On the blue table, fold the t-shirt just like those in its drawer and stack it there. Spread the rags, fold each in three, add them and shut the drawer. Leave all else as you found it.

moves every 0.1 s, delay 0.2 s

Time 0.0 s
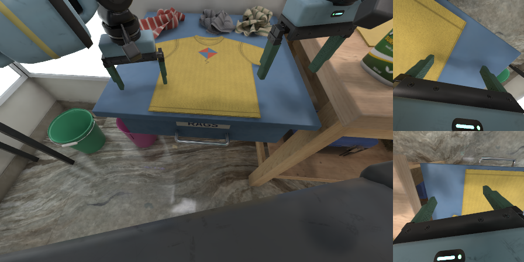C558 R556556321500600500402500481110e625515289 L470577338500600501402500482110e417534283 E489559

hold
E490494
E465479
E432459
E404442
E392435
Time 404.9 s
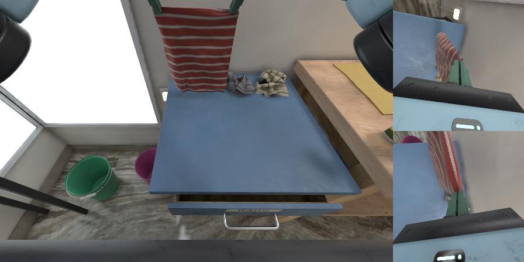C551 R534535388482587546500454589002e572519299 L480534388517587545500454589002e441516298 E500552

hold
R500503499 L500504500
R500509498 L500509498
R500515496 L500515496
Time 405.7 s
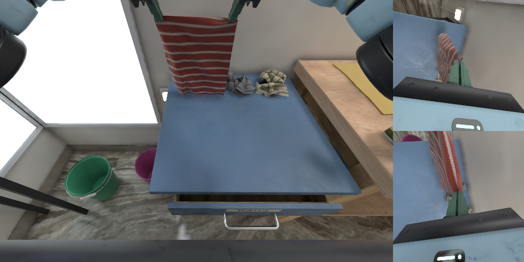C551 R533540386483587546500454589002e578523300 L480539386517587546500454589002e435520299 E500552

R500515477500500500500 L500514477
R500514474 L500514473
R500514472 L500514471
R500516471 L500515471
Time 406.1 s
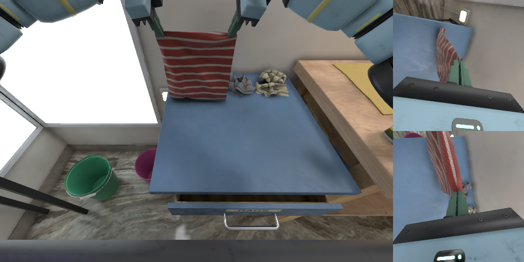C551 R533548377483587546500453588002e591532299 L480547377517587546500453588002e421526297 E500552

R500518471499500500500 L500518472499500500500
R500520472 L500520472e480506493
R501521472498500500500e510508498 L500521471498500500500e482507493
R501523472e517513493 L500522471
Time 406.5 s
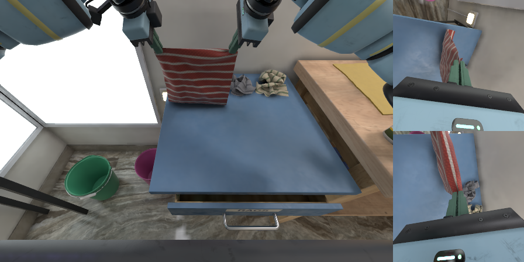C551 R533555364483587546500453588002e601538296 L480554365517587546500453588002e411530294 E500552

R500524471e516515493 L500523471498500500500
R500525471498500500500 L500524471
R500523471 L500524471
R500524472 L499524471498500500500
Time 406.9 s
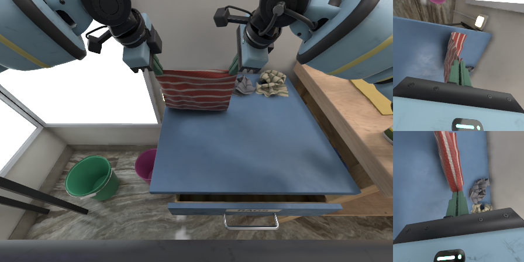C551 R533564354483588545500454589002e606543294 L480563354517588544500455589002e406534292 E500552

R500524472499500500500 L500524472
R501524473498500500500 L500523473498500500500
R500524473497500499500 L500524472498500500500e492509495
R500524473 L500523472498500500500e492508495
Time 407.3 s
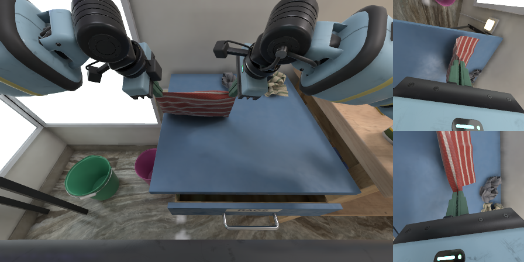C551 R533574341483588544500456590002e611548291 L480573341517589543500456590002e400539290 E500552

R500525473498499500500 L500524472497500501500e493509496
R500524473497499500500 L500524473e494510496
R501524474497500500500 L500524474498500500500e493511495
R500523475 L499523475497500500500
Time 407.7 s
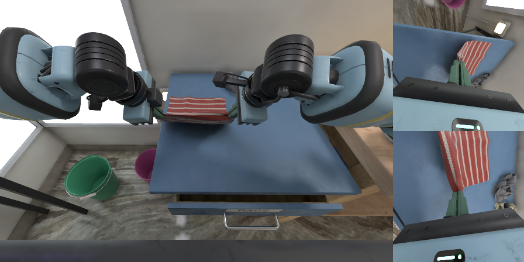C551 R533586328483590540500459591002e616555287 L480584328517590540500459591002e396544287 E500552

R500522476498500500500 L499522476497500500500
R500521477497500500500 L500520477497500500500
R501520479497500500500 L500519478497500500500
R500518480497500500500 L500518480497500500500
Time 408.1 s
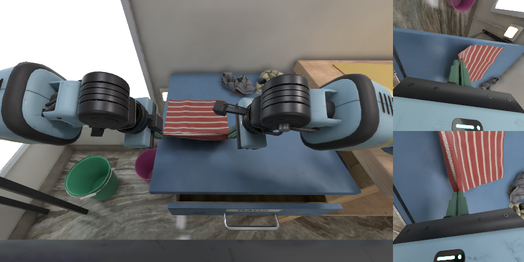C551 R533596317483591538500462592002e618560285 L480594317517591537500462593002e394549286 E500552

R500517480496500500500 L500518480496500500500
R500516481496500499500 L500516481496500500500
R501516482496500499500 L500515482497500500500
R500515483497500500500 L500515482497500500500
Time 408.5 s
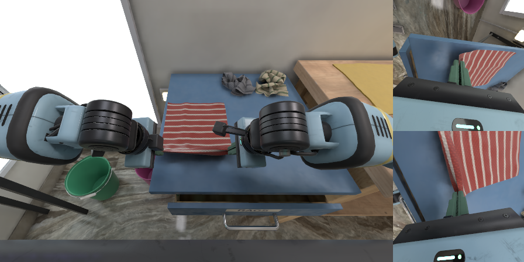C551 R533602310482593534500466594002e619564283 L480601310517593533500466594002e394552285 E500552

R500514484497500500500 L499514483496500501500
R500511487497500500500 L499511487
R500508491497500500500 L500508491498500500500e500501500
R501504495 L500504495
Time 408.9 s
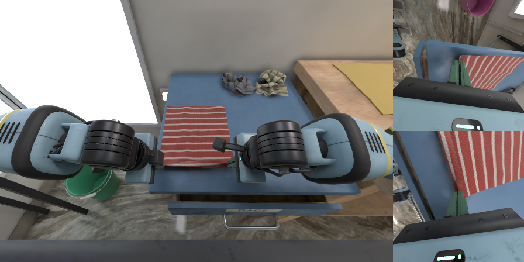C551 R533609301483594529500471596002e619568281 L480608301517595528500472596002e394557284 E500552

L500501498499500500500
hold
hold
R500501499498500500506e500497501 L500500500498500500506
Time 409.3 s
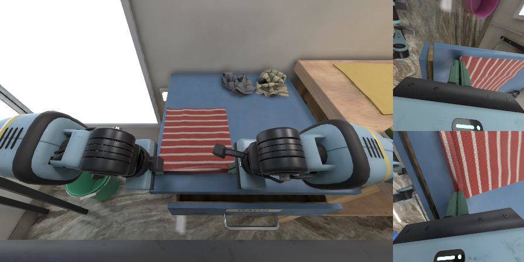C551 R534611299483595527500473596002e619569281 L480610299517595527500473596002e394556284 E500552

R500501498496500500517e500496502 L500500498496500500516
R500501497494500500500 L500501497494500500500
R499501495493500500510 L500501495493500500510
R499501493493500500500 L500501493493500500500
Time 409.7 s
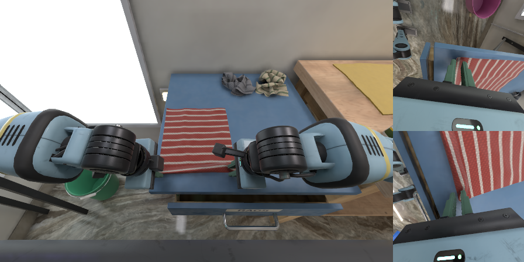C551 R534611299483596524500476597018e619568281 L480610299517596524500476597018e394556284 E500552

R500501492493500500500 L500501492493500500500
R500502490493500500500 L500502490493500500500
R500502488493500500500 L500502488493500500500
R500502487494500500500 L500501487494500500500
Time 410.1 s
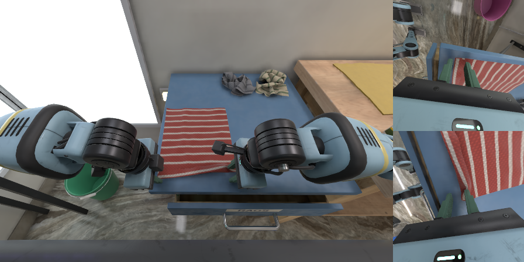C551 R533611296483598513500487599028e619568281 L480610296517598513500487599028e394556284 E500552

R500501488495500500500 L500500488495500500500
R500499493495500500500 L500499493495500500500
R500495497496500500500 L500496498496500500500
R500490500497500500500 L500491500497500500500
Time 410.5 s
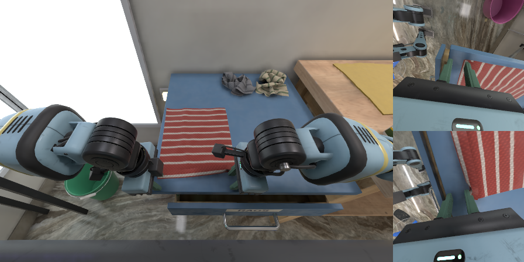C551 R533612291483598504500496600028e619569281 L480610291517599504500496600028e394557284 E500552

R500486501498500500500 L500486500498500500500
R500486501 L500486501
R500490501499500500500 L501489502499500500500
R500494501
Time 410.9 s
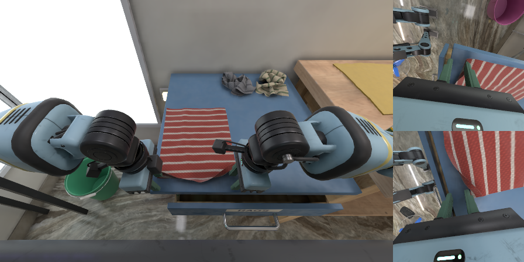C551 R533608291483599501500499600028e618567282 L480607290517599500500500600028e394555284 E500552

hold
hold
hold
R500503501 L500502501
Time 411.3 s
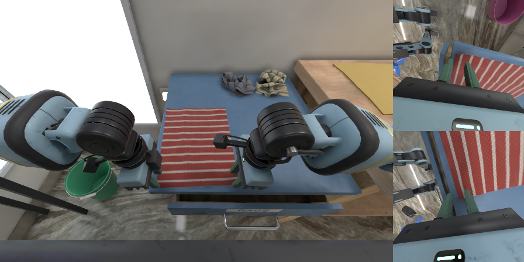C551 R533605291483599500500500600028e618566283 L480604291517599500500501600028e394554285 E500552

R501506503 L501505502
R502509505 L502509503
R503511505500500500497 L502511503
R503512505500500500497 L503511503
R502511505 L503511503500500500497e502502501
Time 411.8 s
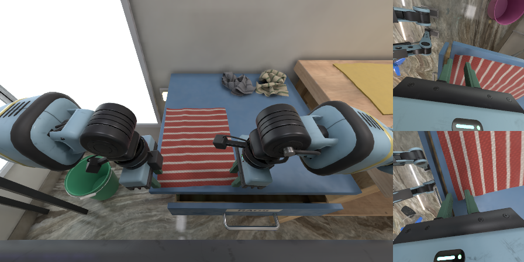C551 R534608292483599500500500600028e618567282 L481606292517599499499501600028e395555285 E500552

R502509504 L502509503
R501506503 L501506503
hold
R500501501
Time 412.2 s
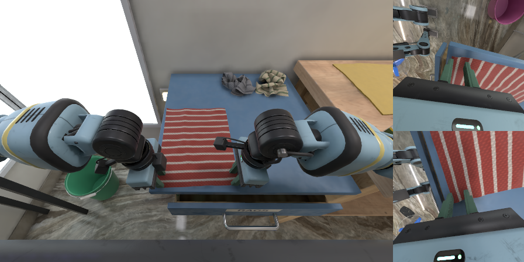C551 R535613294483599500500500600025e619569280 L482611293517599499500501600025e396557285 E500552

L500500500
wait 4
R500501500 L500502500
R500502500 L501503500
L501503500
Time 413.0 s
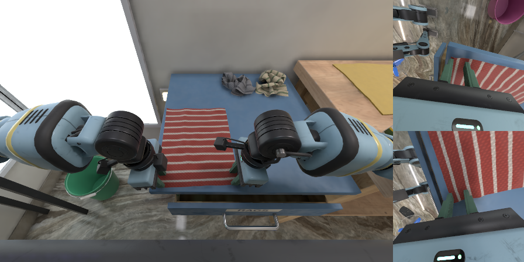C551 R535613295483599500500500600025e619569280 L482612293517599500500501600025e396557285 E500552

R500503500 L501502500
L500503500
R500502500500500500493 L500503501500500500493
R500502502 L500503502
R500503503500500500492 L500503502499500500493
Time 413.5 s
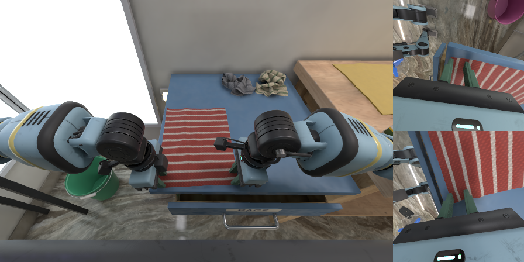C551 R535613295483599500500500600020e619569281 L482613294517599500499500600020e396558285 E500552

R500503503 L500503503
R500502503499500500497 L500503503499501500496
R500502504 L500503503
R499503504500500500495 L500503503500500500495
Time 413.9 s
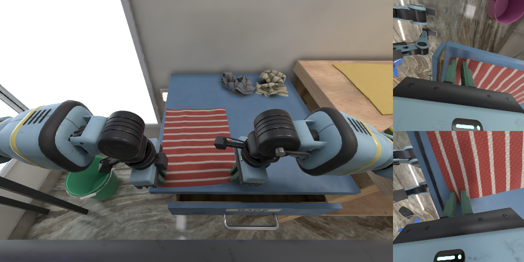C551 R535613296483599500500500600010e619569281 L482613295517599500499500600009e396558286 E500552

R500502504500500500495 L500503504
hold
R500503502
hold
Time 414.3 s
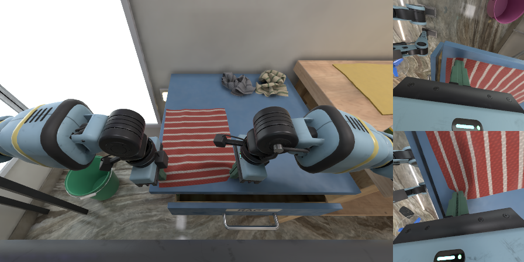C551 R535613297483599499500501600002e619569281 L482613296517599500500500600000e396558286 E500552

L500502501
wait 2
L500501501500500500507
L499499500501500500512
L499497499502500499500
L499496497502500499511
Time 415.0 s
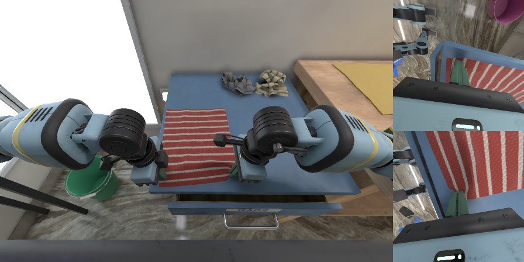C551 R535613297483599499500501600002e619569281 L482613296517599500500500600011e396558286 E500552

L499497495
L500500494500500500505
L500502495
L500503497
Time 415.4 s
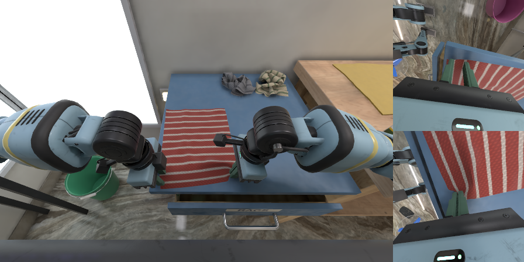C551 R535613297483599499500501600002e619569281 L482611294518598502500498600027e395558285 E500552

L500503499
L500503500
hold
L500501501
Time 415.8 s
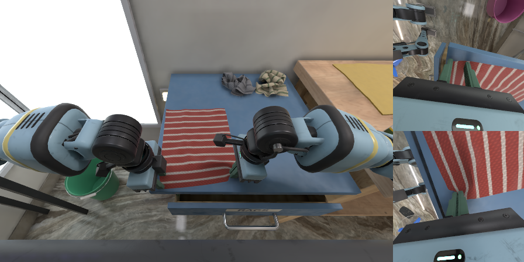C551 R535613297483599499500501600002e619569281 L482613293518598502500498600027e395558285 E500552

hold
L500501500
hold
L500502500
L501503500
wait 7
L501501500500500502500
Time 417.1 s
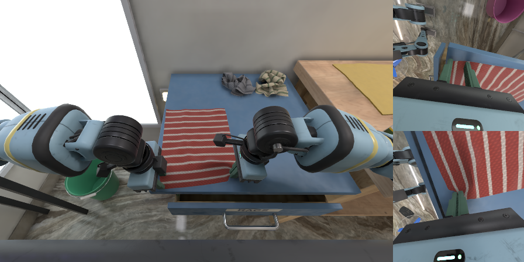C551 R535613297483599499500501600002e619569281 L482613293518598502500498600027e395558285 E500552

L502499500501500505500
L504499500501500504500
L505500500501500502500
L504502501
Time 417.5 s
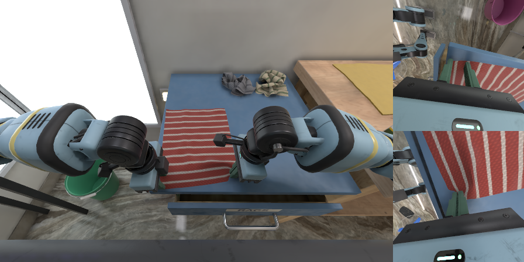C551 R535613297483599499500501600002e619569281 L483612293513599503500497600027e398558287 E500552

L504503501
hold
hold
hold
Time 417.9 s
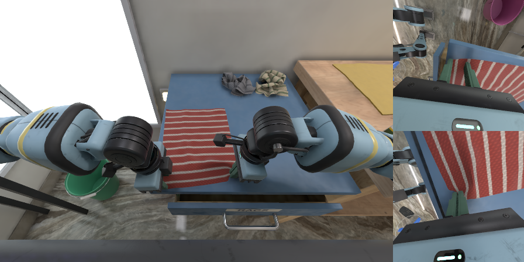C551 R535613297483599499500501600002e619569281 L484613293512599504500496600027e400558288 E500552

hold
hold
L500503500
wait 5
L500503500499500500500
L500503500497500500500
L500503500497500500500
hold
hold
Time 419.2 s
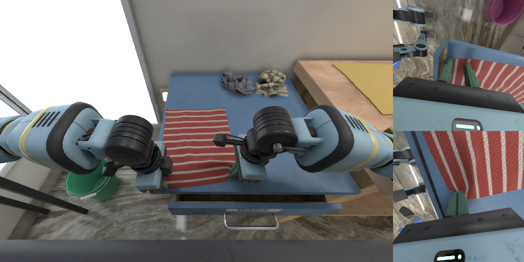C551 R535613297483599499500501600002e619569281 L484613293512599501500499600027e400558288 E500552

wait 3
L500503501499500500492
L500504502
L500504502500500500490
L500503503500500500495
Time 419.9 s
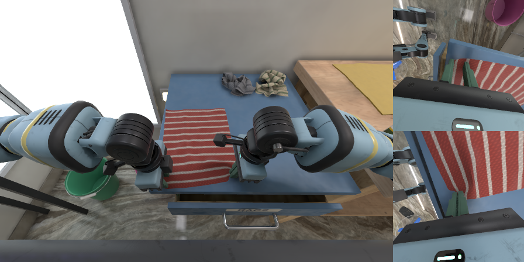C551 R535613297483599499500501600002e619569281 L484613294512599501500499600019e400558288 E500552

L500503502499500500497
L500504503
L500504504500500500493
L500503504500500500495
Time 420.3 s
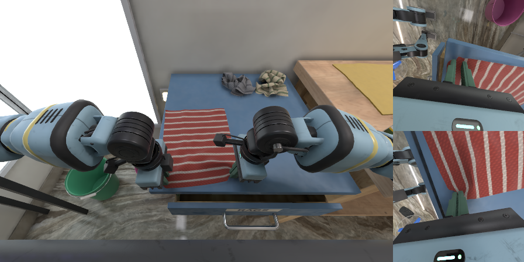C551 R535613297483599500500501600002e619569281 L484613295512599501500499600010e401558288 E500552

hold
L500504502
hold
hold
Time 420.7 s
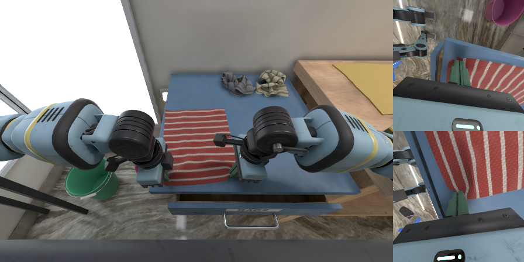C551 R535613297483599500500501600002e619569281 L484613295512599501500499600000e401558289 E500552

L500503501
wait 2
L500501501500501503508
L500498501500501506514
L500496501500500507500
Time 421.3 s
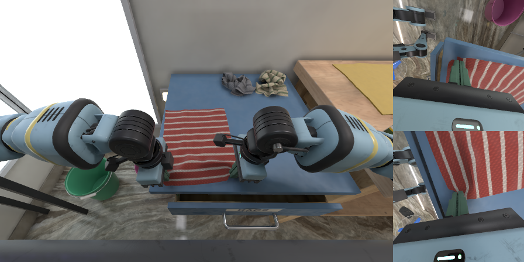C551 R535613297483599500500501600002e619569281 L484613296510599501500499600005e402558289 E500552

L498496500500500507524
L497497499500500505500
L497498498
L498500498
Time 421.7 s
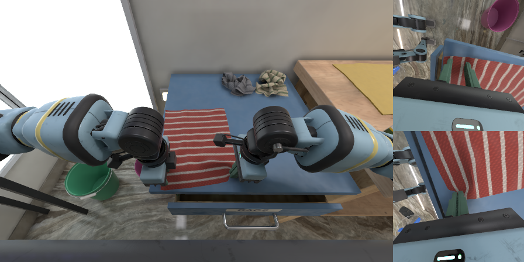C551 R535613297483599499500501600002e619569281 L483611295501600501500499600038e406556292 E500552

hold
hold
hold
L500502500
L501504499
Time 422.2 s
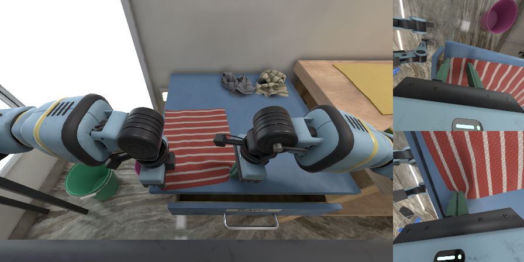C551 R535613297483599499500501600002e619569281 L483611295501600501500499600038e406556292 E500552

L501505498
L501505498
hold
hold
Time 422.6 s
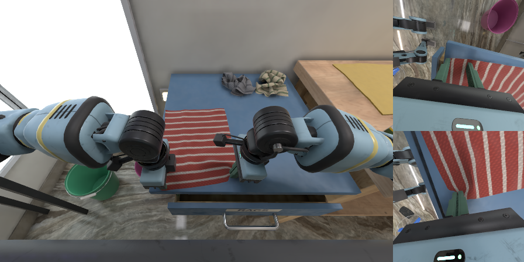C551 R535613297483599499500501600002e619569281 L483613294501600501500499600038e406557292 E500552

L500501500500500500497
L500502500500500500509
hold
L500503500
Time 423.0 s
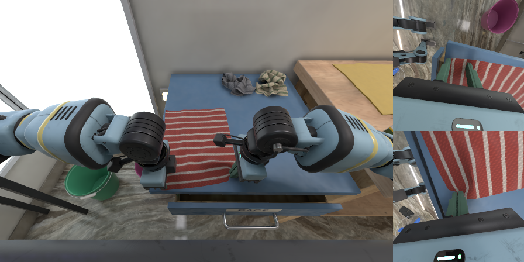C551 R535613297483599499500501600002e619569281 L483613294501600501500499600037e406557292 E500552

hold
hold
L500504500
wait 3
L500503500
L500503500500500500493
L500503501
L500503501500500500490
L500503502
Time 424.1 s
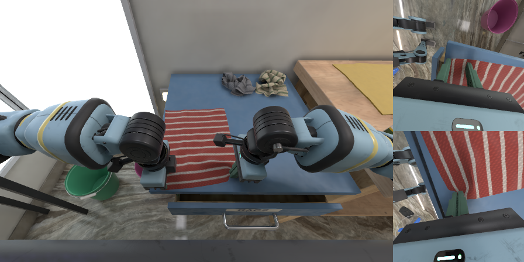C551 R535613297483599500500501600002e619569281 L483613294501600501500499600030e406557292 E500552

L500504502500500500494
L500503503
L500503502500500500494
L500504503
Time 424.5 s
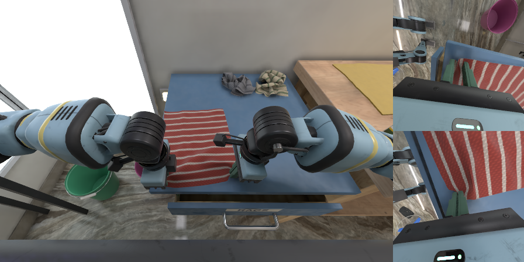C551 R535613297483599500500500600002e619569281 L483613295501600501500499600019e406557292 E500552

L500504502500500500495
L500503503
L500503502499500500495
L500503503
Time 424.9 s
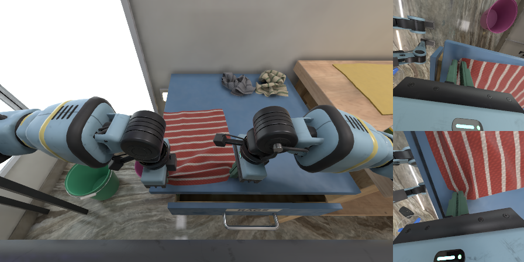C551 R535613297483599500500500600002e619569281 L483613295501600501500499600008e406557292 E500552

hold
L499504501
L499504501
hold
hold
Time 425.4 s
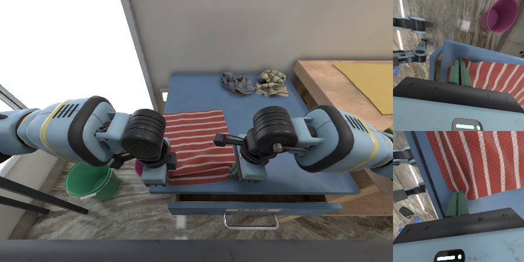C551 R535613297483599500500500600002e619569281 L483613296501600501500499600002e406557292 E500552

hold
R500496503500499499500 L499498502500499501500
R500490506500498499500 L498492504
R499483509500498499500 L498485507500498500500
R499479511500497498500 L497482508500497500500
R499480514500497498500 L497483509499497500500
R499483517499497498500 L497486511498497501500
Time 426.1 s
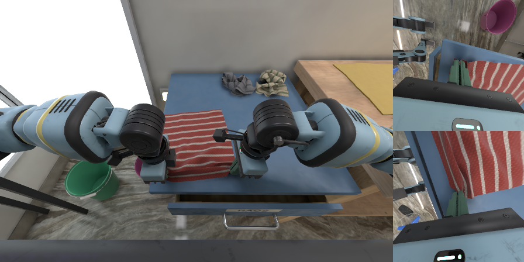C551 R535608300484599499498501600002e617565284 L483609298500600501498499600002e406554292 E500552

R499486519497497497500 L498488514497497500500
R498487521496498497500 L498489516495498500500
R498490522495498497500 L497492517494498500500
R499493523495498497500 L499494518495498500500
